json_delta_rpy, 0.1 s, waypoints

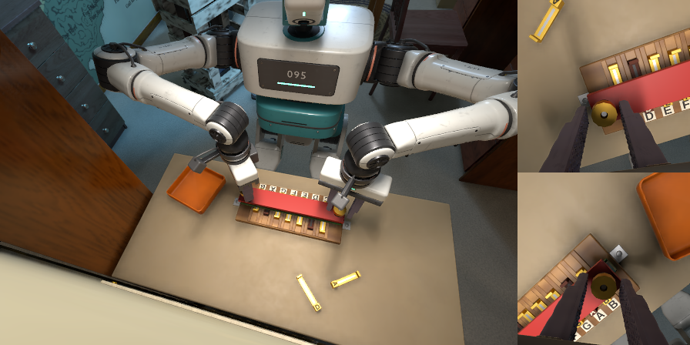R 409 -82 98, 0 0 -100, -78 -63 0, 40. L 411 166 99, 0 1 -100, -20 -98 -1, 40. Base. Camera 704 79 715, -49 -19 -85, -25 97 -7

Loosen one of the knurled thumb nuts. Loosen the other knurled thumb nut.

{"right": {"position": {"x": 0.1, "y": 0.1, "z": 0.2}, "rotation": {"roll": 0.0, "pitch": 0.0, "yaw": -39.3}}, "left": {"position": {"x": 0.6, "y": 0.3, "z": 0.4}, "rotation": {"roll": 0.0, "pitch": 0.0, "yaw": -39.2}}, "base": {"forward": 0.5, "left": -0.1, "turn_left": 0.0}}
